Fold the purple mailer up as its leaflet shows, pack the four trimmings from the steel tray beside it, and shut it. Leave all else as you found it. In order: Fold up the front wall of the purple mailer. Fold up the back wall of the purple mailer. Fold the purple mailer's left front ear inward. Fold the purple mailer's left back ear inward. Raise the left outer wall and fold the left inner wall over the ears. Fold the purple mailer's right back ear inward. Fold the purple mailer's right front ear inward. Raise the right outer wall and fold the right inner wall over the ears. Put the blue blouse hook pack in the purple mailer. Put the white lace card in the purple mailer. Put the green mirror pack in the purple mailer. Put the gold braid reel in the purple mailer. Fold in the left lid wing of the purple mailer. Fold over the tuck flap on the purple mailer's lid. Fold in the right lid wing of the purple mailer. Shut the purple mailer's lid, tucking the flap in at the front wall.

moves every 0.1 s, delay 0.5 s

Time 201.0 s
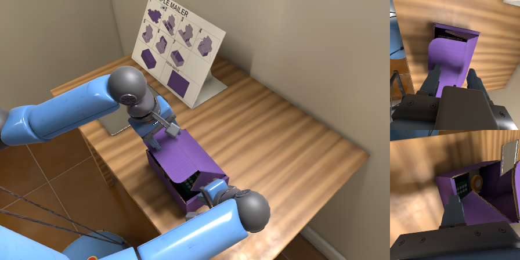C551 R502676335463577552455437562000e456617266 L481649363525595518577469556055e390617345

hold
hold
L501501501
L502501501
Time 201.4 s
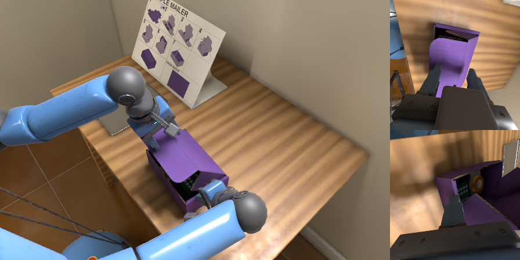C551 R502676335463577552455436562000e456617266 L480649363525595518577469556055e390617345

hold
hold
hold
L500508501500500501500
L500515500499500501497
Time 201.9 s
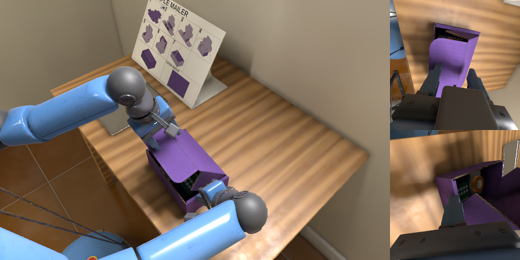C551 R502676335463577552455436562000e456617266 L480649363525595518577469556055e390617345

L500518500
L501518501
L502518502
L504517503501500499500
L504517503503500497500
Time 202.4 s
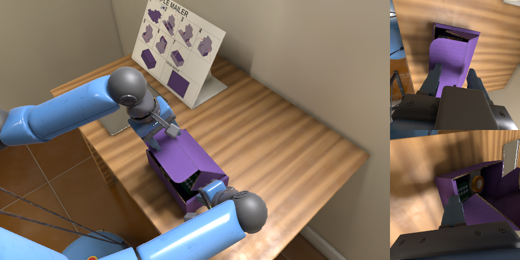C551 R502676335463577552455436562000e456617266 L480651363524595518578470556055e390617345

L503515503504500495500
L502509502
L501505502501500498497
L501503502500500499496
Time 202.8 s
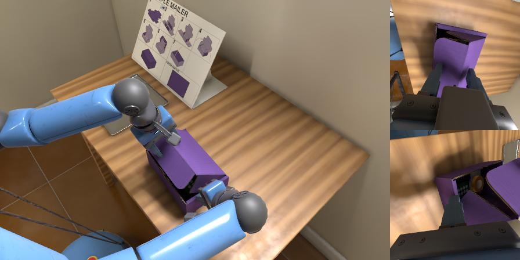C551 R502676335463577552455436562000e456617266 L481659363524596517578471556052e389617345

hold
L501502501501500500500
L500507500503500497500
L498512499505500493505
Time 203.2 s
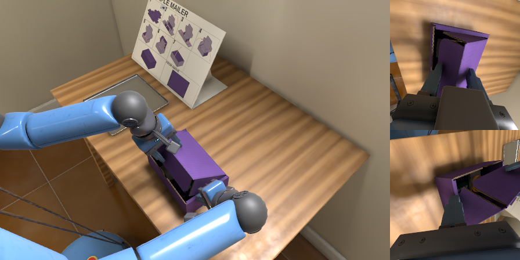C551 R502676335463577552455436562000e456617266 L481663364529593521576464554050e385617344

L497514499505500493500
L498514499503500495515
L496511498498500503500
L495505497493500510508
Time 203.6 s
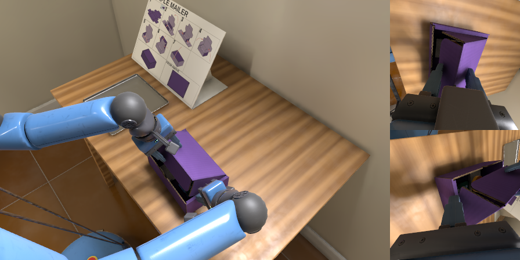C551 R502676335463577552455436562000e456617266 L481664364531593522575462554049e384618344

L493504496489500515500
L493504495488500518500
L494506496488500518500
L495507497488500516500
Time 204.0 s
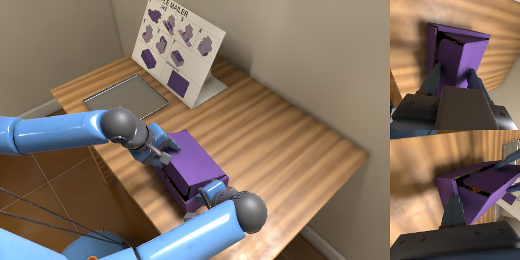C551 R502676335463577552455436562000e456617266 L480670362536590526573455552064e379618343

L497509498491500512500
L498510499494500509500
L499511500
L500510500499500502500
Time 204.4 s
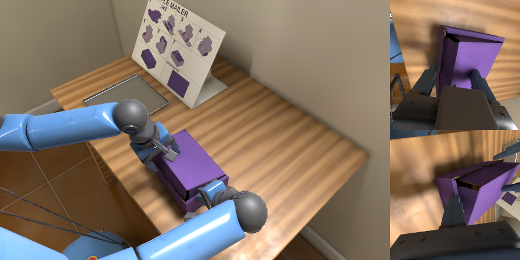C551 R502676335463577552455436562000e456617266 L477671360514599510580483557072e390617345

L500506500
L500503500
hold
hold
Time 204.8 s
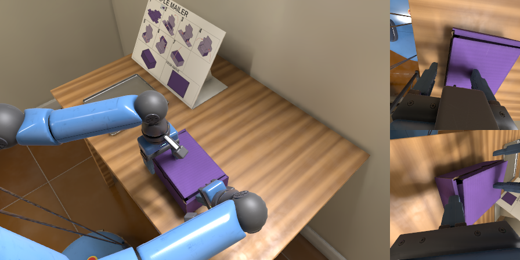C551 R502676335463577552455436562000e456617266 L476674360501600500581499558072e397616346

R501497498 L500491500
R503488494499500499540 L500479500500500500522
R506477490499500499540 L498468502501500498500
R507470487499500500540 L493464503502500497500
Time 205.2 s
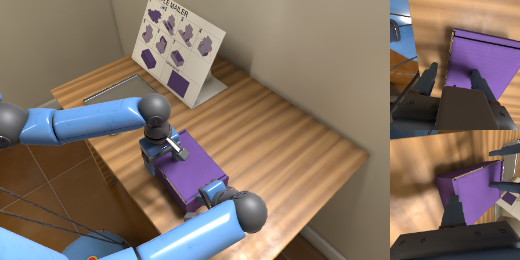C551 R502676335463577552455436562000e456617266 L476676360500600500581500558072e397616347

R508468485500500500540 L487464504504500495500
R507470486500500500540 L484467505505500493500
R505477488500500500540 L484475506505500493500
R504485491500500500540 L487483506505500494500
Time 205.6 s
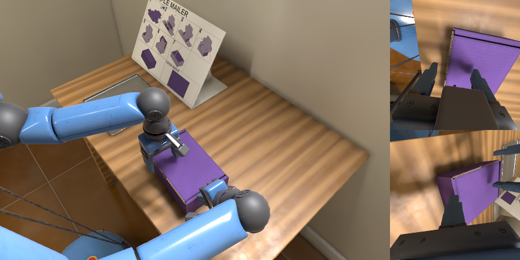C551 R504669332463578551454437563005e455617265 L475666360502600501581498558072e396616346

R502492496500500500539 L493492503503500496500
L498498501
hold
hold
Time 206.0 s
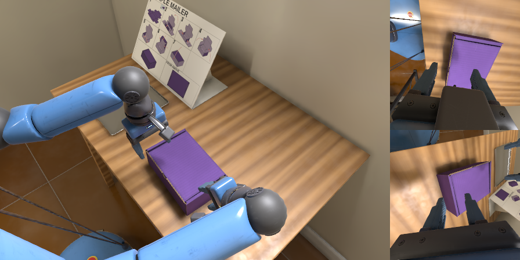C551 R507658327464578551454437563055e456617264 L469654362511599507581487558074e387617345

hold
hold
hold
hold
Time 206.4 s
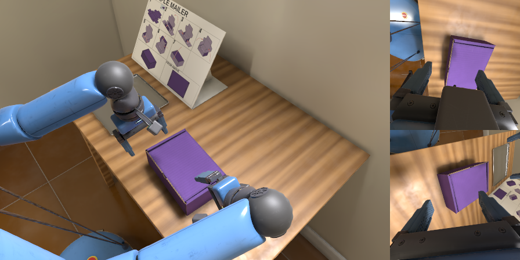C551 R508656326464578551454437563094e456617264 L467652363514598510580482557094e384618344

L500500499
hold
hold
L499500500
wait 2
